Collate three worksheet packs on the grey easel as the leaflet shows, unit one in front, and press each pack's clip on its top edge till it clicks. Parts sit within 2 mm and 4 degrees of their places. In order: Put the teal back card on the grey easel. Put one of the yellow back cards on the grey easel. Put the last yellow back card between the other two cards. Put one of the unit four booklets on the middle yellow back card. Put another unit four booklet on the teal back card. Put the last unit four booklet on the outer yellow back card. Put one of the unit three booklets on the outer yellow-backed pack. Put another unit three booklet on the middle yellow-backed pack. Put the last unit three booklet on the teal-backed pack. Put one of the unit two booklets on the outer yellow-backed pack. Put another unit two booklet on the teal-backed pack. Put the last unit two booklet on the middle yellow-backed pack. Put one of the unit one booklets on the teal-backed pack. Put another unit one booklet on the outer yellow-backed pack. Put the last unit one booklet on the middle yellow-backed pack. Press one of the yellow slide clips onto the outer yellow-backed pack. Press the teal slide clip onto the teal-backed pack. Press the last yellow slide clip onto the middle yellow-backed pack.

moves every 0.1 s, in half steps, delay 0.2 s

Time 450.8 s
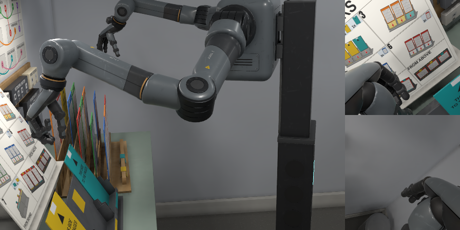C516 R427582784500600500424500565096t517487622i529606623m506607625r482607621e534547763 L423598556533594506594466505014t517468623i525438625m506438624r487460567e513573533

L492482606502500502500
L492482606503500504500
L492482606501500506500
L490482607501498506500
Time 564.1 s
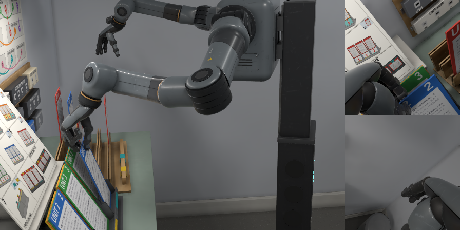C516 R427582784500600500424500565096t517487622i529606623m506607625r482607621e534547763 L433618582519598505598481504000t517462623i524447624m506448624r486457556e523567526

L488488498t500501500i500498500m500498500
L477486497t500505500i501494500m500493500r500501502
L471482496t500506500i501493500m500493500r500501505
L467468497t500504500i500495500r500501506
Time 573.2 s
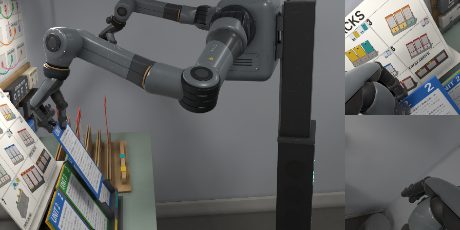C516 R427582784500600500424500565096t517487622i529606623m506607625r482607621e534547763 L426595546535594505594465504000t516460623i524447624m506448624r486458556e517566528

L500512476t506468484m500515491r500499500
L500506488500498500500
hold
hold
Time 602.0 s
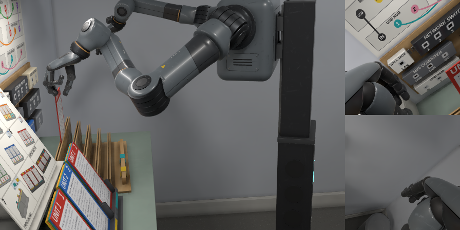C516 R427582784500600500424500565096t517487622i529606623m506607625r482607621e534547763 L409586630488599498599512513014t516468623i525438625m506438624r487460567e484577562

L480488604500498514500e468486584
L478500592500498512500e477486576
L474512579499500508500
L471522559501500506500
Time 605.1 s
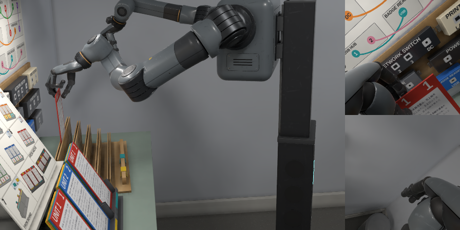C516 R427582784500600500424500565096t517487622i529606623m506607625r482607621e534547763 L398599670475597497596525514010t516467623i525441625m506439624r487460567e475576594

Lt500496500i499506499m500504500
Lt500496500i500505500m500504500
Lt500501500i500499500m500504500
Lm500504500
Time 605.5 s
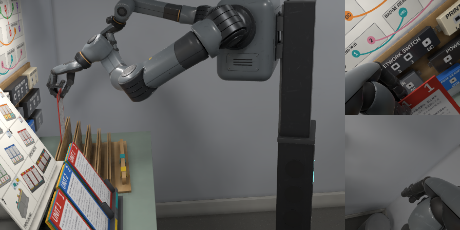C516 R427582784500600499424500565096t517487622i529606623m506607625r482607621e534547763 L398599670475597497596525514001t516463624i524446625m506444624r487460567e475576594

Lt502486496i499508497m500505498r500500499
Lt504472488i499515494m500509494r500500497
Lt505464482i498519492m500514491
Li498519491r500500497
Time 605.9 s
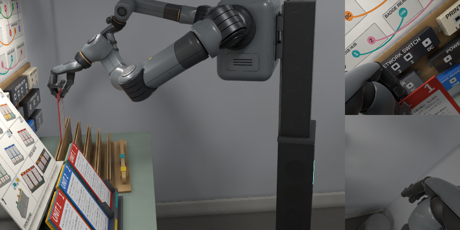C516 R427582784500600500424500565096t517487622i529606623m506607625r482607621e534547763 L398599670475597497596525514000t516461623i524447625m506446624r487460566e475576594

L500498498i498520491m500515491r500500497
L500490498r500500497
L500478500500500498500r500500497
L500460502501500496500e488480502
L500448502501500494500r500499497
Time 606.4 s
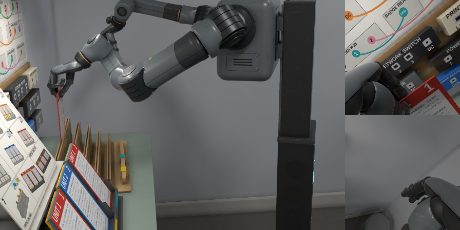C516 R427582784500600499424500565096t517487622i529606623m506607625r482607621e534547763 L398598669476597497596525514000t516460623i524447625m506446624r487460561e475575595

L499442496499500494500
L502448486500500490500
L508462462502500486500r500499498
L515478439502500484500
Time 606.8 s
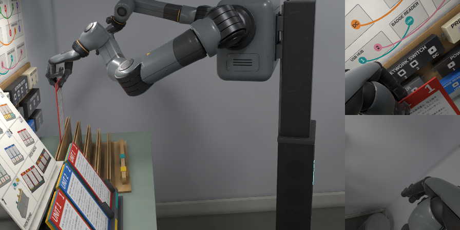C516 R427582784500600499424500565096t517487622i529606623m506607625r482607621e534547763 L398588669479598497597521514000t516460623i524447625m506446624r487459558e473571595

L522486418503500481500
L529488402503500479500
L533494398503498477500e517510427
L534496396503498477500
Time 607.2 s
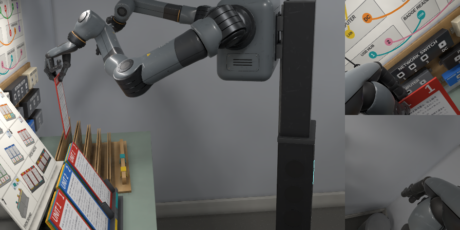C516 R427582784500600499424500565096t517487622i529606623m506607625r482607621e534547763 L403582654493600500599507514000t516460623i524447625m506446624r486458557e474572583

L532498394503500477500
L532500394503500477500
L530504394503500479500
L528506390503500481500e539496425
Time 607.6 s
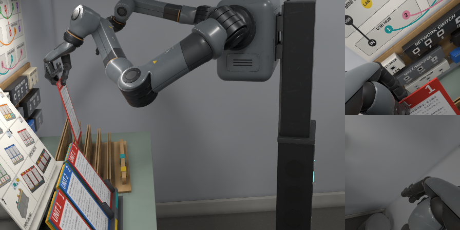C516 R427582784500600499424500565096t517487622i529606623m506607625r482607621e534547763 L410582631509600502599491514000t516460623i524447625m506446624r486458557e480575568

L524510391501502482500e540468407
L523510389502502484500e547446396
L521512389502502486500e554450407
L520514392502502488500e556472431
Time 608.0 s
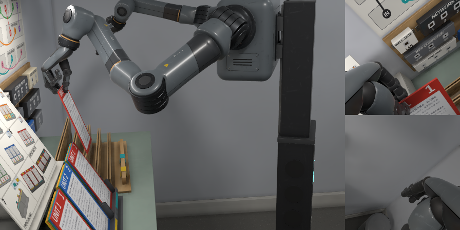C516 R427582784500600499424500565096t517487622i529606623m506607625r482607621e534547763 L416583608522597504597478512000t516460623i524447625m506446624r486458557e490570548

L516516394502502490500t507467483i498520490m500514492r500499500
L514518393501504492500
L512522395501504492500
L512526393501502492500
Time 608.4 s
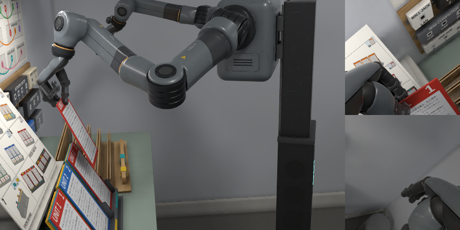C516 R427582784500600499424500565096t517487622i529606623m506607625r482607621e534547763 L420586587529595505595470510000t516460623i524447625m506446624r486458556e499566537

L512526393499502494500
L512528395499504496500
L512526405
L511524415
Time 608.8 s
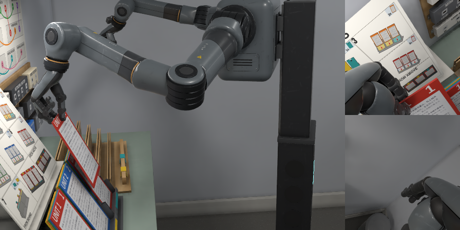C516 R427582784500600499424500565096t517487622i529606623m506607625r482607621e534547763 L423592563534594505594466508000t516460623i524448625m506447624r486457556e510565530

L507520430498500498500
L506516444498502498500
L504510463
L503506479
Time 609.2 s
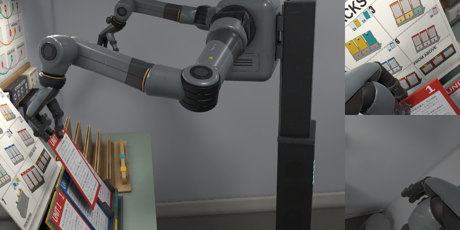C516 R427582784500600499424500565096t517487622i529606623m506607625r482607621e534547763 L425597544535593505593464506000t516460623i524448625m506447624r486457556e517566527

L500502490
hold
hold
hold
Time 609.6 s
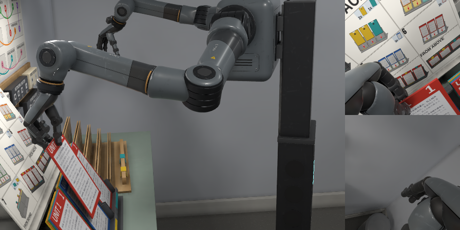C516 R427582784500600500424500565096t517487622i529606623m506607625r482607621e534547763 L426599538536593504593464506000t516460623i524448625m506447624r486457556e519566527

hold
hold
L502498502
hold
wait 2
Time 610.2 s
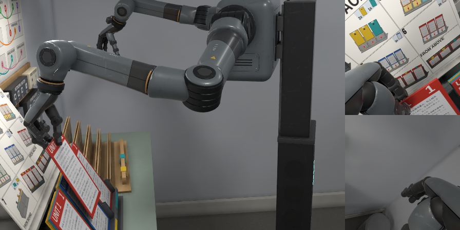C516 R427582784500600500424500565096t517487622i529606623m506607625r482607621e534547763 L426599538535593504593464506000t516460623i524448625m506447624r486457556e519566527

L502504502500498500500
L504510501500494502500
L506518501499490506500
L512526502499488508500
L527538504498492512500
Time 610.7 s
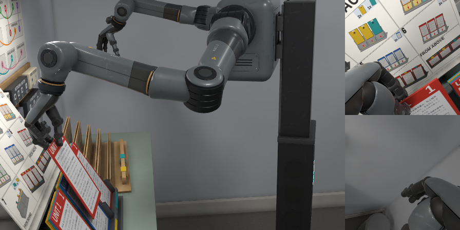C516 R427582784500600500424500565096t517487622i529606623m506607625r482607621e534547763 L426600539535594505593465508000t516460623i524448625m506447624r486457556e520566527

L539544504498496516500
L545544505498498514500
L541540506500500512500
L529538506
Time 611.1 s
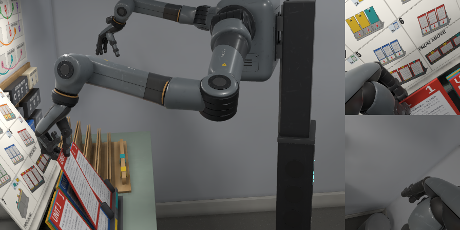C516 R427582784500600499424500565096t517487622i529606623m506607625r482607621e534547763 L431608539525597506596474514000t516460623i524448625m506447624r486457556e530572527

L517532503500500502500
L509522503
L506514501
L502506500
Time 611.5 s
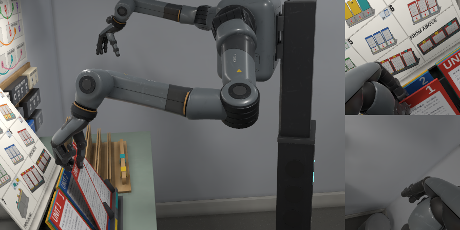C516 R427582784500600499424500565096t517487622i529606623m506607625r482607621e534547763 L438617540520598505597480515000t516460623i524448625m506447624r486457556e541577528

Lt508467483i498521489
L500500500
hold
Lt505475489i499516493m500510495
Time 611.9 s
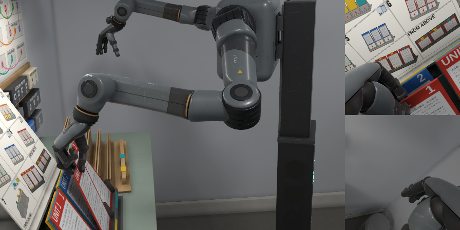C516 R427582784500600500424500565096t517487622i529606623m506607625r482607621e534547763 L438618540520598505597480515000t516461623i524448625m506447624r486457556e541577529

L502498502t502491497i500505498m500503498
L504498501t500501500i500499500m500499500
L504496501t500501500i500499500m500499500
L504494499t500501500i500498500m500498500
L502490500t500501500i500498500m500498500
L498486500t500505500i501493500m500494500r500501502
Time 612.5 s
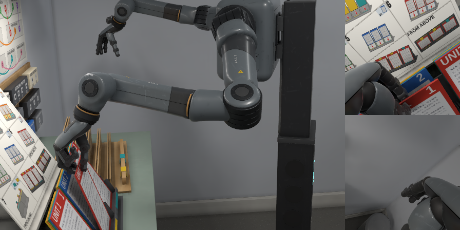C516 R427582784500600500424500565096t517487622i529606623m506607625r482607621e534547763 L439617540520598505597480515002t516463624i524446625m506445624r486457556e542577529

L488482498t501511500i501488500m500489501r500501505
L475480498t501512500i501486500m500487501r500501505
L467474497m500491500r500501505
L462466500498500502500r500501505
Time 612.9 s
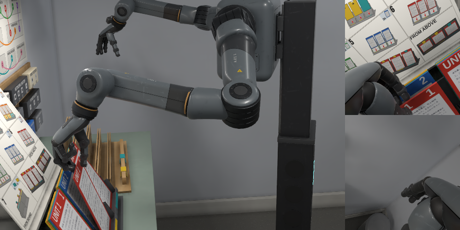C516 R427582784500600500424500565096t517487622i529606623m506607625r482607621e534547763 L437613540520598505597480515022t517472624i525434625m506434625r487458561e539576528

L468464515i500499500r500501504
L479470536499500504500r500501503
L495482561499500508500
L507492584500500510500
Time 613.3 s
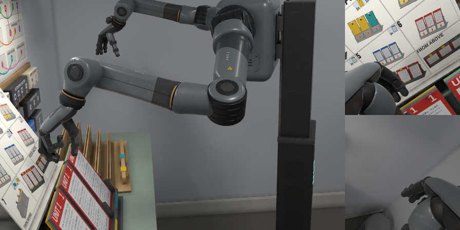C516 R427582784500600500424500565096t517487622i529606623m506607625r482607621e534547763 L430607543518598505597482515030t517476624i526430625m506430624r487459566e532574528

L514498601498500512500
L517502609498502512500
L519506608498502512500e495514509
L520510606498500512500e491514509
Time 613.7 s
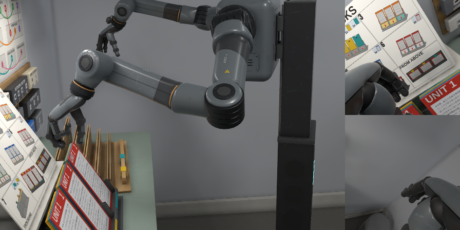C516 R427582784500600500424500565096t517487622i529606623m506607625r482607621e534547763 L431605561510599503598489515030t517476624i526430625m506430624r487460566e532577529

L522518606500500512500e488520516
L526524605500502512500e485526521
L530530603500502512500e486530524
L531536598500500512500e485534531
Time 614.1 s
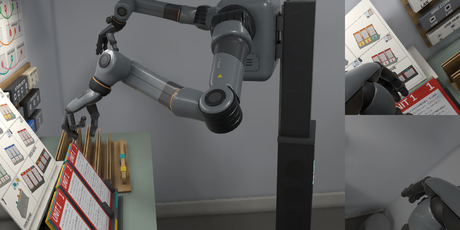C516 R427582784500600500424500566096t517487622i529606623m506607625r482607621e534547763 L436609587500600501599500515030t517476624i526430625m506430624r487460566e529582533

L533542596498500512500e485536535
L534548592498502510500e488538538
L536554588500502510500e492538542
L538558587500502510500
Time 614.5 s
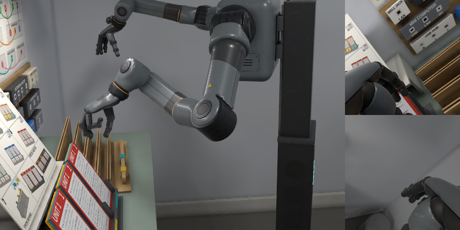C516 R427582784500600500424500565096t517487622i529606623m506607625r482607621e534547763 L443618609490600499598510514030t517476624i526430625m506430624r487460566e525590541

L539558585499500508500
L539558583499500508500
L537562583500502510500e500534553
L535564580500502510500e498530551
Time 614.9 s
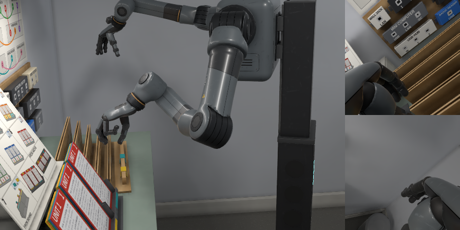C516 R427582784500600500424500565096t517487622i529606623m506607625r482607621e534547763 L451631628483599497598517514030t517476624i526430625m506430624r487460566e525599552

L524568563499500508500e499524547
L514572548499500508500e500518538
L505566534501502508500
L499552518501502506500
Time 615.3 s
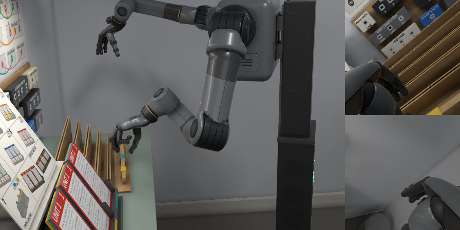C516 R427582784500600500424500566096t517487622i529606623m506607625r482607621e534547763 L456646643476597496596524514030t517476624i526430625m506430624r487460566e525605563

L495536509
L497522505500500502500
L498510500
hold
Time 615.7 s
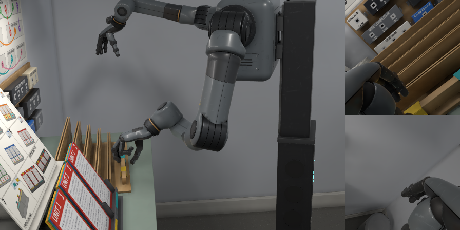C516 R427582784500600500424500565096t517487622i529606623m506607625r482607621e534547763 L455655646473596496595527513030t517476624i526430625m506430624r487460566e525606566

hold
hold
hold
L498506498
L496516499
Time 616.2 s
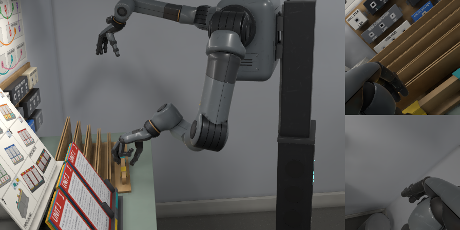C516 R427582784500600500424500565096t517487622i529606623m506607625r482607621e534547763 L455655645473596496595528513030t517476624i526430625m506430624r487460566e525606566

L496526499
L498532498
L500528498
L500518498
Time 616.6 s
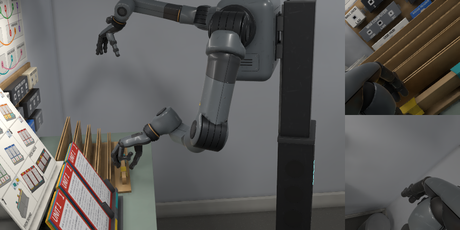C516 R427582784500600500424500565096t517487622i529606623m506607625r482607621e534547763 L454660645473596496595528513030t517476624i526430625m506430624r487460566e525607567

L500508500
hold
hold
Lt500497500i500504500m500502500
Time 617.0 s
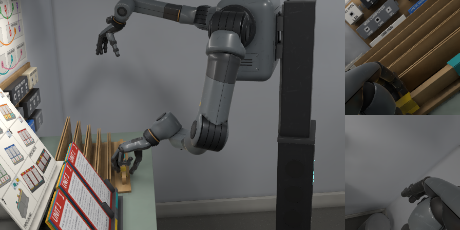C516 R427582784500600500424500565096t517487622i529606623m506607625r482607621e534547763 L454663645473596496595528513030t517476624i526430625m506430624r487460566e525607568

Lt500495500i499506500m500504500
Lt500495500i499506500m500504500
Lt500496500i500501499m500504500
Lt500496500m500499500
Lt500496500m500499500
